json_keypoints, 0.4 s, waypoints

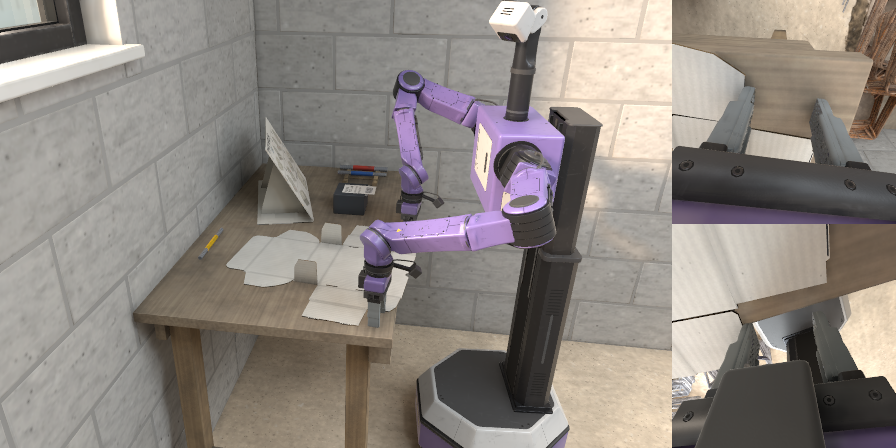R 322 -44 12, 0 0 -100, -22 -97 0, 55. L 426 415 14, 0 0 -100, 22 97 0, 55. Base. Camera 451 1560 801, 6 -90 -43, -100 -7 0
{"right": {"points": [322.2, -43.2, 132.1, 330.6, -7.3, 12.0, 313.8, -79.9, 12.2]}, "left": {"points": [426.5, 414.3, 134.4, 434.5, 450.9, 14.5, 417.9, 378.1, 14.4]}, "base": [0.0, 0.0, 0.000]}

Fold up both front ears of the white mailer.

{"right": {"points": [323.8, -42.5, 131.9, 332.0, -5.1, 12.1, 315.4, -78.2, 11.6]}, "left": {"points": [427.8, 405.4, 174.4, 435.6, 441.0, 54.1, 418.2, 368.1, 54.8]}, "base": [0.2, 0.0, 0.001]}
